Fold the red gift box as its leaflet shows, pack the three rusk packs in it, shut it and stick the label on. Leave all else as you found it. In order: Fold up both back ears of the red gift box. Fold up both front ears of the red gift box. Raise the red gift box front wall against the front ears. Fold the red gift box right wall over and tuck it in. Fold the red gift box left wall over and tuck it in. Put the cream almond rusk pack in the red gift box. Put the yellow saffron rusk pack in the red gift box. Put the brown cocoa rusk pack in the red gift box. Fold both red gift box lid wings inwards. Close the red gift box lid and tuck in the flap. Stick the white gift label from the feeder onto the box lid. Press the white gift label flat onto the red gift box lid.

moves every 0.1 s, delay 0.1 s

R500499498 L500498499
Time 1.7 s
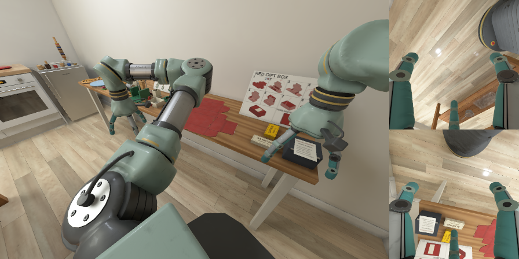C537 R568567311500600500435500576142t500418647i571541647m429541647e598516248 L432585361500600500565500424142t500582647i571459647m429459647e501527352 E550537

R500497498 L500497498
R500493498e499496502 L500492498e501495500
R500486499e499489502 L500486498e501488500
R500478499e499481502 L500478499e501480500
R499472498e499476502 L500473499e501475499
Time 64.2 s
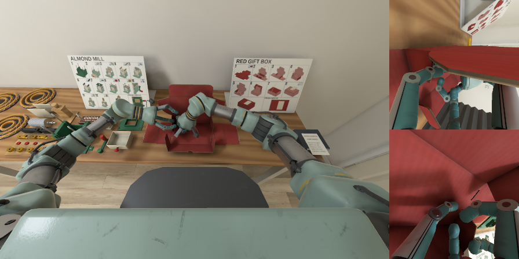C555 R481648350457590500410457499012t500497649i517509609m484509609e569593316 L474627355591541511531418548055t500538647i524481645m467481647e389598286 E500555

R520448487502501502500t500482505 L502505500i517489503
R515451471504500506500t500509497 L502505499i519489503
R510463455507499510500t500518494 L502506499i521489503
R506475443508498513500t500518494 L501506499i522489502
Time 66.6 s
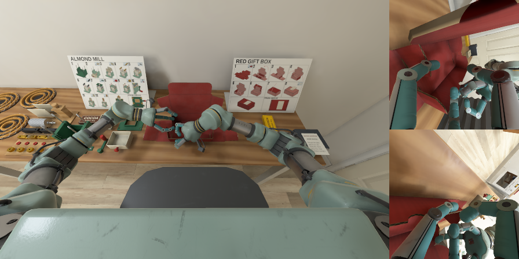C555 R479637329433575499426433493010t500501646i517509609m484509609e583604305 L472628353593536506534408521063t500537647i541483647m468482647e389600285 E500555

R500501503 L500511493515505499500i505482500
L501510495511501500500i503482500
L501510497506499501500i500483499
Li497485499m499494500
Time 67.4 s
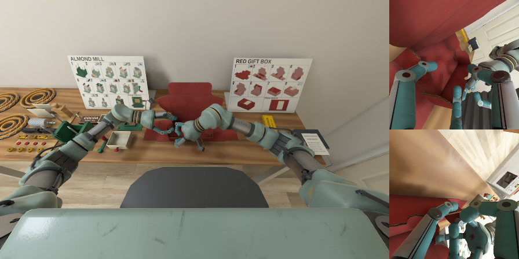C555 R479637330433575499426433493010t500501647i517509609m484509609e583604305 L472629351594534507534406500061t500537647i540478647m469490645e389602283 E500555

L501509497i492489499m498487501
R502501496 L502510497499500500500t500497500i494498499m503490501
R507499485499500500500 L503510500501500500500t500498499i500505499m504493500
R517494476499500499500 L505510503503500500500t500491498i493512498m512498498
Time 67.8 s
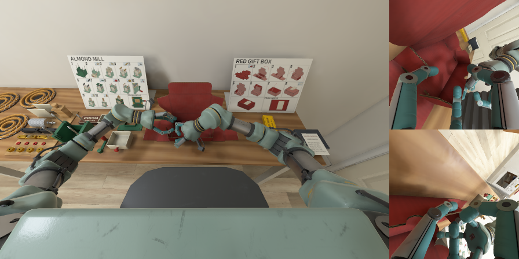C555 R480637329433575499426433493010t500499647i517509609m484509609e584604304 L472630351594534507534406501055t500536647i530476647m469491646e389602283 E500555

R535484479499500496500t500501500 L506510504505500500500t500484495i483514494m520502494
R551477490500500495500t500502499 L506509503506500500500t500500501i500501501m497491502
R562473500500501494500e549467496 L504507502t500506502m490485505
R566476504500501494500 Lm484481506
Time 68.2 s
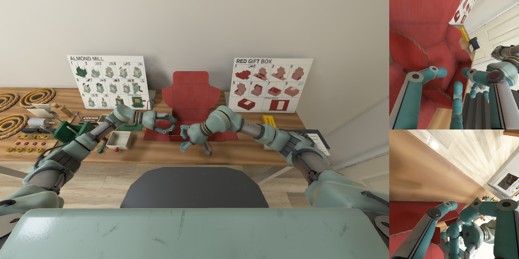C555 R492632323437577499423437494010t500499647i517509609m484509609e597598301 L474631352594534508534406498034t500528645i523487645m479499642e391603283 E500555

R569483509500501493500 Lm487479505
R571491514499501494500 L501507498m488477504
R573499519499501495500 Lm489476503
R574503522498502495500 Lm489474503
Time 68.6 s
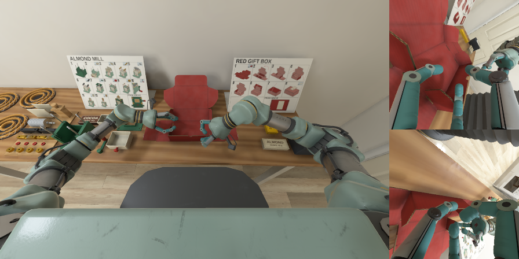C555 R516627327443582500418443495010t500500647i517509609m484509609e614587295 L474630353594534508534406497048t500533647i529483647m471496645e390602284 E500555

R575506523499502495500 Lm490473502
R575506524499502495500 Lm491472502
R574506524499502495500 Lm493471501
R566505521 Lm493471500
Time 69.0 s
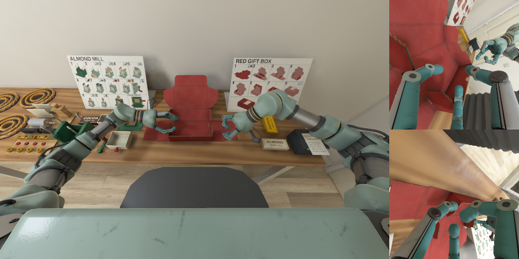C555 R543629336447585500415447498010t500500647i517509609m484509609e625580286 L474630353594534508534406498051t500533647i529483647m467493647e390602284 E500555

R543503513499501497500 Lm494470500
R519501506 Lm494470500
Lm494469500
Lm495468499
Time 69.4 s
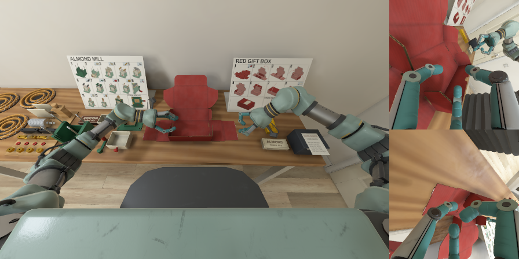C555 R557630340450586499414450500010t500500647i517509609m484509609e628577284 L474630353594534508535406498051t500533647i529483647m468490646e390602284 E500555

Lm495467499
Lm495466498
hold
R498499500 Lm493467498
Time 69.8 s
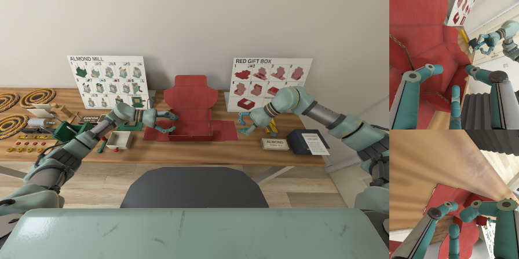C555 R557630340450587499413450500010t500500647i517509609m484509609e628577284 L474629353594534508535406499049t500533647i529483647m472487646e390602284 E500555

Lm492467498
Lm491467498
R498499500 Lm490467498
Lm489468499
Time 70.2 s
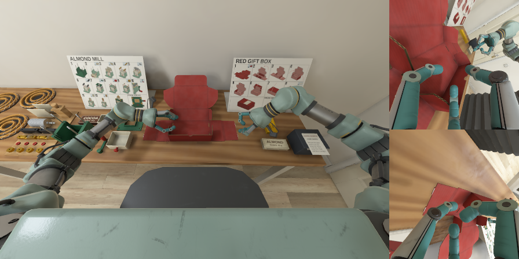C555 R557630340450587499413450500010t500500647i517509609m484509609e628577284 L474629353593535508535406498049t500533647i529483647m474484646e390601285 E500555

Lm488468499
Lm487468499
R485492506500500498500 L500509495m487468498
R466483515500500496500 L500501495m487469498
R448476523500499494500 L500493495m486469498
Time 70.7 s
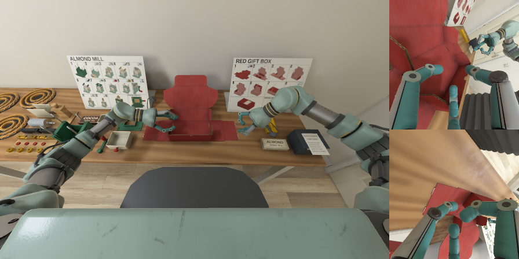C555 R555629342451587499413451500010t500500647i517509609m484509609e625577288 L474628353593535508535407498051t500533647i529483647m473481647e389601285 E500555

R441474526500500494500 L500487497m489473497
R438480522500500495500 L500482498m494484498
R436487516500500497500 L501475499m502507501
R434495509 L500474499499498499500m508525502
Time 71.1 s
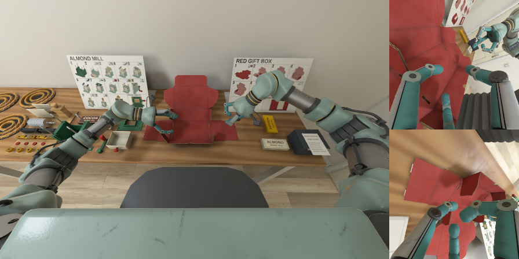C555 R535622349457590499410457500010t500500647i517509609m484509609e610576304 L474624352593535508535406497069t500533647i529483647m461454645e388599283 E500555

R434499506501500499500 L498476499494496500500m509526501
R433503505 L493483502486492501500m507518500
R433504505 L488490504478489502500m504509499
R432504505 L486495505473487503500
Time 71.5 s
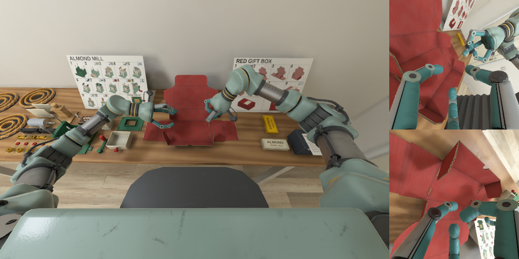C555 R511622352458591499409458499010t500500647i517509609m484509609e592578315 L473617352593536511535407508053t500533647i529483647m469481647e385595284 E500555

R433504505 L484497505471486503500
R439513504 L484497506471485504500
R448527503 L485497505470485503500
R463543500 L485497506470485504500
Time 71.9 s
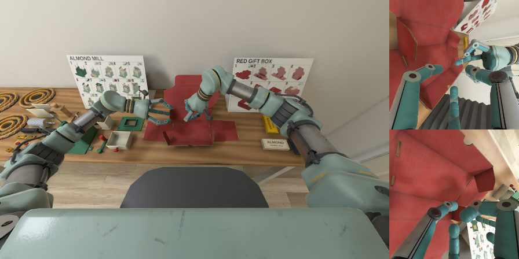C555 R491624354458591499409458499010t500500647i517509609m484509609e576579319 L468616354590542512534415541051t500533647i529483647m471483646e383591284 E500555

R477551499 L486497506470485504500
R490549499 L486497506471485504500
R497540499 L486496506471484503500
R500531499 L485497505471485503500
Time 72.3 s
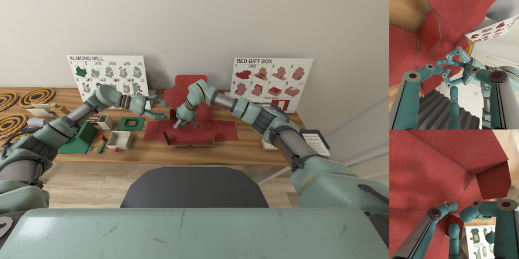C555 R480642354458591499409458499010t500500647i517509609m484509609e565590317 L462616357585551511525441577051t500533647i529483647m471483646e381585287 E500555

R500525498 L484497505470485504500
R500518498 L485497506470485504500
R501509499 L485496506471485504500
L485497507471485503500
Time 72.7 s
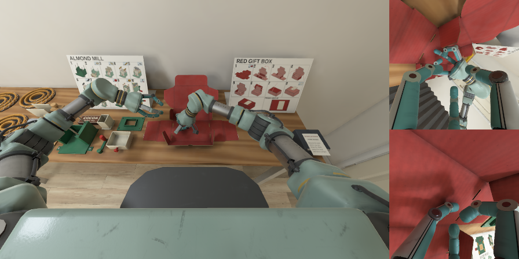C555 R480650355458591500409458499013t500505644i517509609m484509609e563593315 L456615359582557507510474596051t500533647i529483647m471483646e381580290 E500555

Rt500494504 L485498507471485503500
L488498505478489503500
Rt500492505 L494499502488494502500
Rt500490506 L499498500496498501500
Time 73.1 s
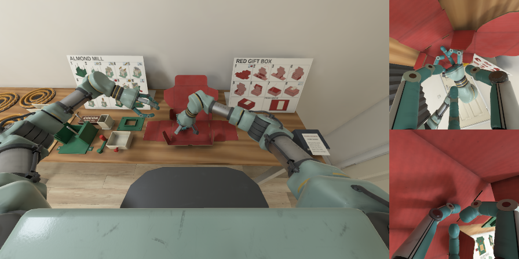C555 R480650355458591500409458499014t500506643i517509609m484509609e563594315 L451615362579561501495505600051t500533647i529483647m471483646e383576294 E500555

Rt500489506
Rt500488507
Rt500487507
Rt500486508 Lt500494501i499500501m501501502
Rt500485508 Lt500479502i494502504m505503505
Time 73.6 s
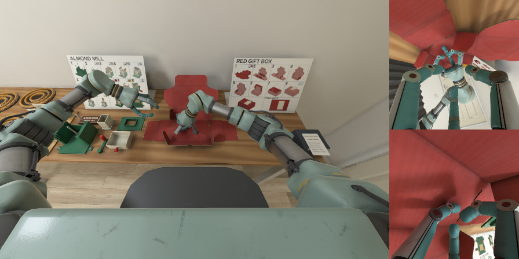C555 R480650355457591500410457499013t500505643i517509609m484509609e563593315 L450615362579562501494507600051t500533647i529483647m471483646e383576294 E500555

Rt500484508 Lt500459497i491502508m509506508
Rt500483508 Lt500446486i486504507m508505507
Rt500483509 Lt500456483i487504504m510506503
Rt500482509 Lt500475487m507504501
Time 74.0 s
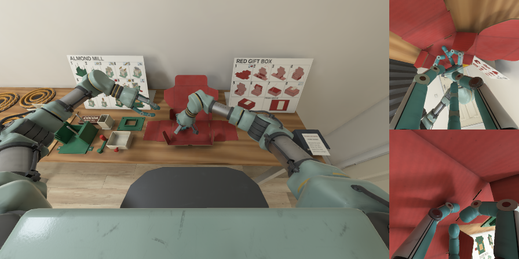C555 R479650355457590500410457499012t500504644i517509609m484509609e563593316 L451615362579562501494507600029t500484642i521485656m477487655e383576294 E500555

Rt500482509 Lm504503500
Rt500481509 Lt500500499i496502498m503502498
Lt500511507i495504490m507504490
Rt500480509 Lt500522513i497506473m506503473
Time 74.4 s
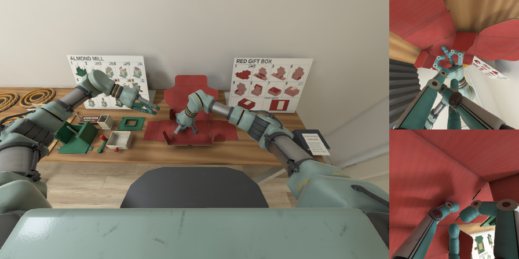C555 R479650355457590500410457499012t500503645i517509609m484509609e563593316 L451615362579562501494507600027t500470633i511489655m484491654e383576294 E500555

Lt500526513i506501459m501500459
Rt500479509 Lt500519507i510497464m494496467
Lm496495478
Rt500478509 Lt500509503i503497494m498497490
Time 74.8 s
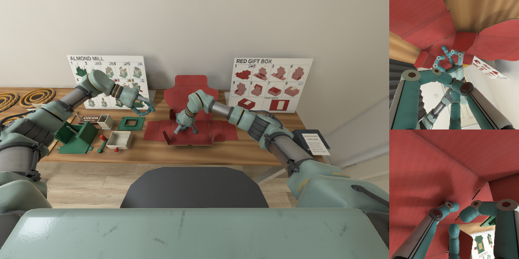C555 R479649355457590500410457499011t500503646i517509609m484509609e563593316 L451615362579562501494507600009t500494645i514492613m486493615e383576294 E500555

Lt500504501i501499498m498498497
Rt500477509 L501499499m498499498
R503507498502493499500 L502502493495491502500m499499499
R503507499506483500500t500476509 L503505484487478505500
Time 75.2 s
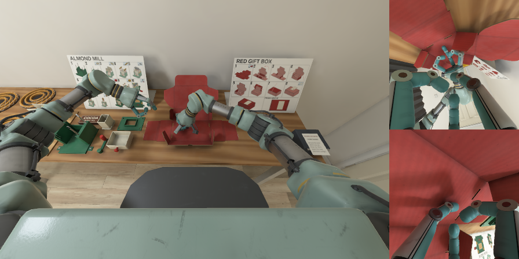C555 R479649355457590500410457498011t500502646i517509609m484509609e563593316 L451615362579562501493507600009t500500647i516491609m484491609e383577294 E500555

R503507499509474501500 L504508476481467508500
R503507499510471501500t500476509 L505508473479462509500
R504507499511470502500 L506508473478461508500e484499478
R504508499511470502500 L506508474478461508500e490501484
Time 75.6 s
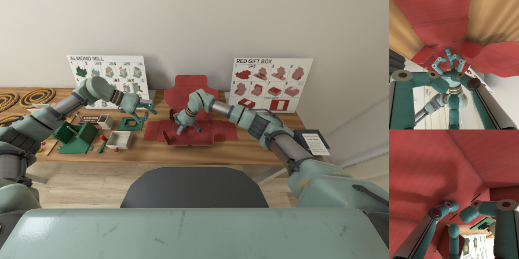C555 R479649355455589497416457468010t500501646i517509609m484509609e563591317 L452618355570570515456525586009t500500647i516491609m484490608e375576284 E500555

R505508499512470502500t500476509 L506509474477460508500e495502491
R505508499512469502500 L506509474477460509500
R505508499513469502500 L506514475479462508500
R505508499513469503500 L506523480483469507500
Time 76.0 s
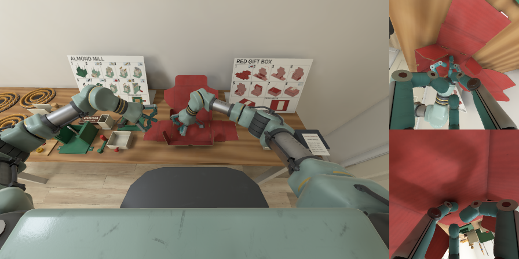C555 R479649355453588493436461434010t500501645i517509609m484509609e563589318 L453622346553582524420538547009t500500647i516491609m484490608e374577282 E500555

R505508499511474502500t500475510 L508530482488479504500
R505508499507483501500 L513531481493489502500
L517524481
L521515486
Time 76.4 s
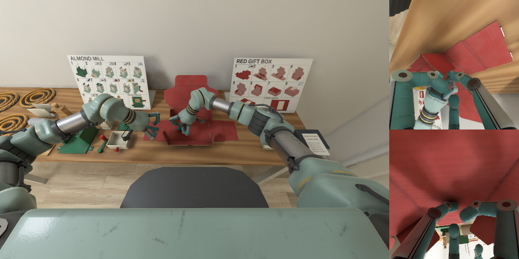C555 R479649355452587490459468415010t500501645i517509609m484509609e562588319 L456632339543587524410538521009t500500647i516491609m484490608e376582282 E500555

L524506493
Rt500475510 L527500499
L530497502
L531497502
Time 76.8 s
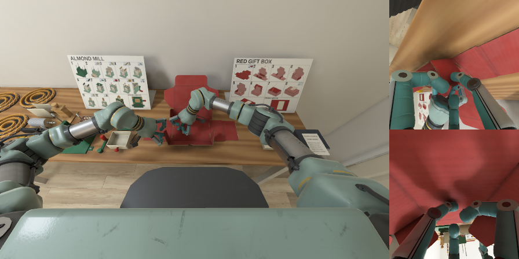C555 R479649356452587490459468414010t500501645i517509609m484509609e562588319 L464635337543587524410538521009t500500647i516491609m484490608e381586286 E500555

L530501498
L529505493
L526510489t500499500
L523513485
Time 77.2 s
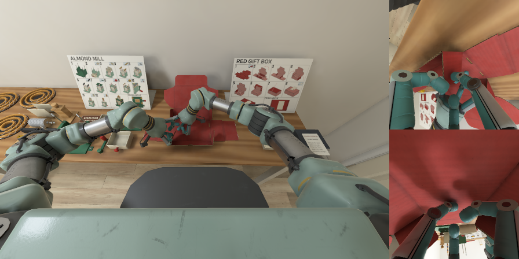C555 R478649355452587490459468414010t500501645i517509609m484509609e562588319 L474636336543587524410538521009t500501647i516491609m484490608e387590291 E500555

L517513486
L510508490
R506508499498505498500 L500498501
R506508499494515496500 L488483516e492483504
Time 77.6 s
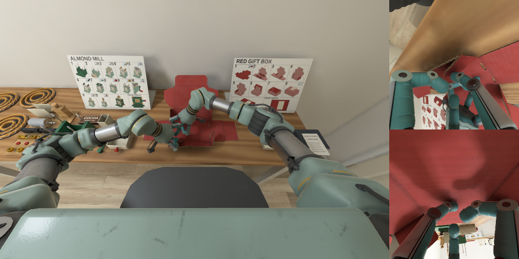C555 R478649355452587490459468415010t500501645i517509609m484509609e562588319 L479640332543587524410538521009t500500647i516491609m484490608e390593291 E500555

R506509498490525495500 L473473526
R506509498488530494500t500475510 L459470529
R505508498487532494500 L451473525499503498500
R505508498487532494500 L452474522498508494500
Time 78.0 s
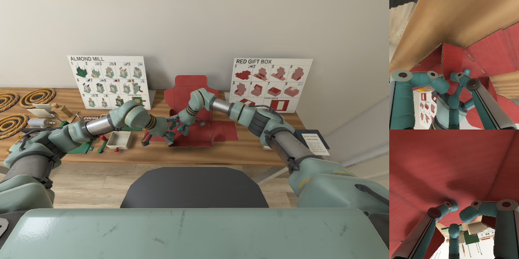C555 R479649355453588492440462429010t500501646i517509609m484509609e563589318 L471633339543587524410538521009t500500647i516491609m484490608e385587291 E500555

R504508498487531495500 L456473520496514489500e479482485
R504508498488529496500 L461470521494520483500e488486493
R504508498489528496500t500476510 L466469521494524480500
R503508498489529496500 L478476515496518484500
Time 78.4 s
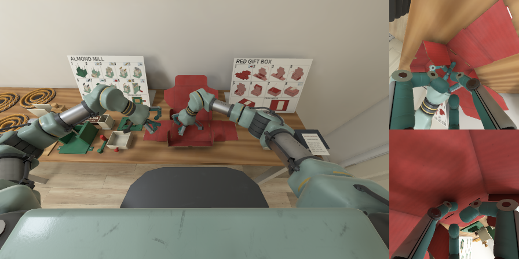C555 R479649356455589496417456466010t500500646i517509609m484509609e563591317 L453623347557581510421552533009t500500647i516491609m484490608e377578286 E500555

R503509498489529496500 L491486507498510491500
R503509498492522497500
hold
Rt500475509
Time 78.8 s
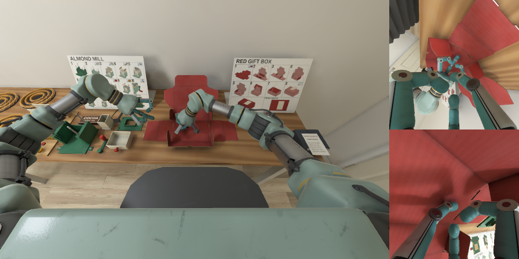C555 R479649355457590499410457497010t500500647i517509609m484509609e563593316 L449618350567574500432561541009t500500647i516491609m484490608e377577287 E500555

hold
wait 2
Lt500501500
Lt500512504i504498510m497498511
Lt500539509i518490531m482490531
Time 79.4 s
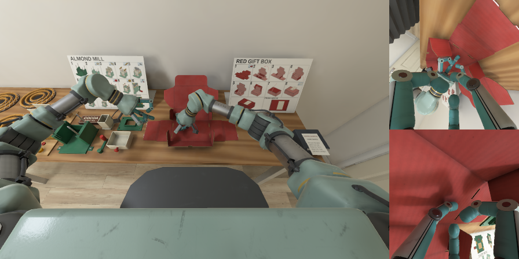C555 R479649355457590500410457498010t500500647i517509609m484509609e563593316 L449618350567574500432561541012t500503648i517491611m483490611e377577287 E500555

Lt500563504i540477537m460477537
Lt500560498i548472525m452473525
Lt500545491i534480508m466481508
Li519489499m481489499
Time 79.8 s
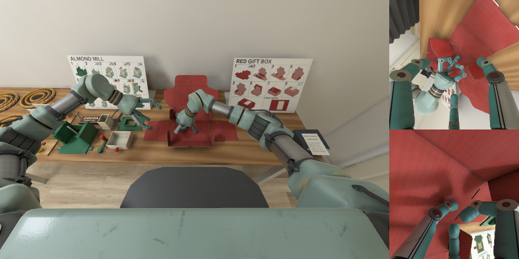C555 R479649355457590500410457498010t500500647i517509609m484509609e563593316 L449618350567574500432561541119t500566652i559466648m441466648e377577287 E500555

Rt500476509
hold
L501500502502502500500t500495500i496502500m504502500
L502500511509509499500t500485500i490506500m511506500
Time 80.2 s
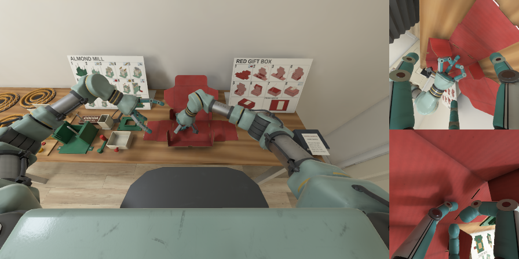C555 R479649355457590500410457498010t500500647i517509609m484509609e563593316 L449618350567574500432561541142t500582647i571459647m429459646e377577287 E500555

L504501522517517498500t500487500i490506500m510506500
Rt500476508 L505502530523523497500t500491500i491505500m509506500
L505502532525525497500t500495500i491505500m510506500
L505502532526525497500t500496500i491505500m510506500
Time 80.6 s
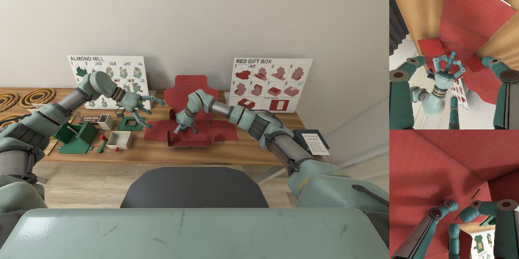C555 R479649355457590500410457498010t500500646i517509609m484509609e563593316 L451619359569572501447549569115t500566647i557467647m444468647e382578293 E500555

Rt500477509 L505502532526525497500t500495500i491505500m510505500
R503508498t500478509 L506502531527526497500t500494500i491505500m510506500
L507502530528526497500t500493500i491505500m510506500
L510500527529525497500t500492500i490505500m510506500
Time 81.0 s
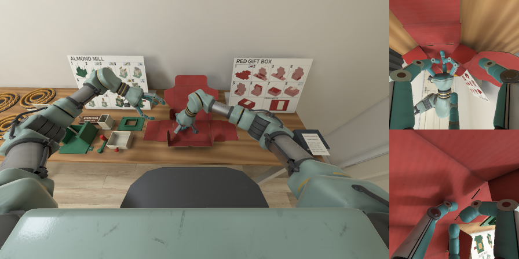C555 R479649355457590500410457499010t500500646i517509609m484509609e563593316 L452620368572569502471528591095t500560647i547473647m455474647e388578299 E500555

L514500523530524497500t500491500i490506500m510506500
Rt500479509 L517498517532523498500t500491500i491505500m504502500
L520497512533521498500t500492500i496503500m504502500
L523496507534520497500t500489500i497502500
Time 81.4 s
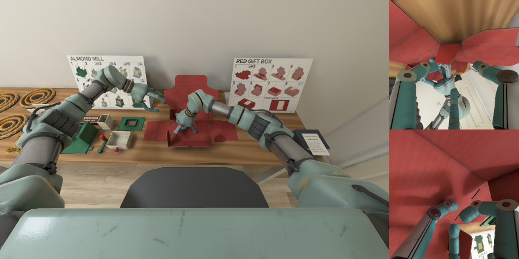C555 R479649355457590500410457499010t500500646i517509609m484509609e563593316 L457619377576565506503488599071t500548647i536479647m464479647e396579305 E500555

L526496505534519497500t500496499i493504498m508504498
L526496503534518497500t500485497i478512493m521512493
L526496503534517497500t500495499i495503499m504503499
L524499503531516497500t500499501i506496502m494496502
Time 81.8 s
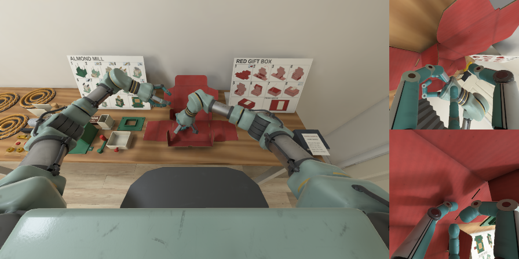C555 R479649355457590500410457499010t500500646i517509609m484509609e563593316 L466618379580558514523449583042t500535645i522487643m478487643e397584303 E500555

Rt500479509 L521503504527514497500
L516511504518510498500
L510519505t500501500i503499500
L505525506
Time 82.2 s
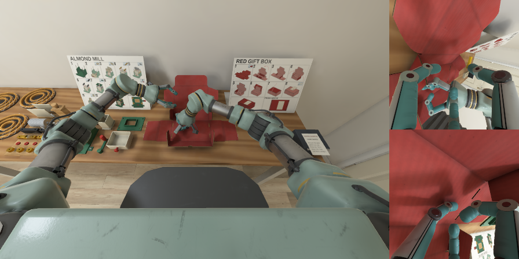C555 R479649355457590500410457499010t500501646i517509609m484509609e563593316 L472621381583552517532429563061t500539647i533481647m467480647e401588304 E500555

L503525505m499500500
L502519500
L502512494501500500500
L501502487502501499500
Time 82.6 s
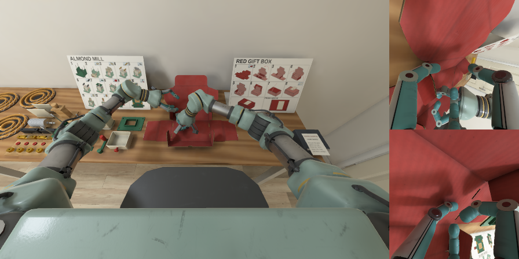C555 R479649355457590500410457499010t500501646i517509609m484509609e563593316 L473629381584552517532429563062t500539647i534481647m466480647e404591304 E500555

Rt500479508 L501495482504502497500
L501491479505503496500
L501491478505504496500i499498500
L501493478504504496500i499497500
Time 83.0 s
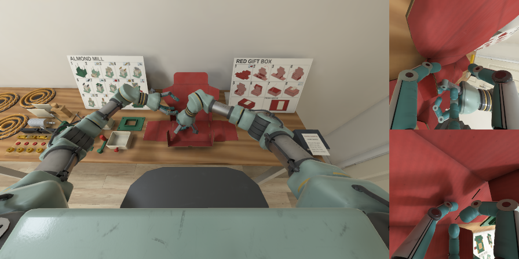C555 R479649355457590500410457499010t500500646i517509609m484509609e563593316 L473627376586549517531425559062t500539647i535483646m466480647e400593300 E500555

L501494478503504497500
L501497477503503497500i498496500
L500499476503503497500
L500502476502503497500i498495500
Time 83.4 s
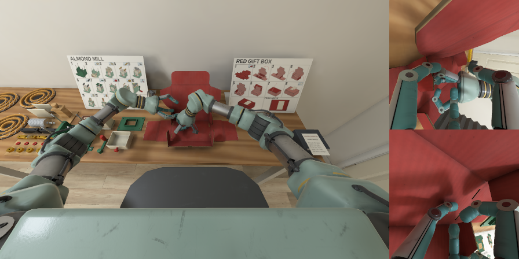C555 R479649355457590500410457499010t500500646i517509609m484509609e563593316 L473625368588544516530421553061t500539647i534483646m466480647e394596293 E500555

L499504477502504497500
L500508479502503498500i499494501
L500511481501503498500
L501510488i501493501
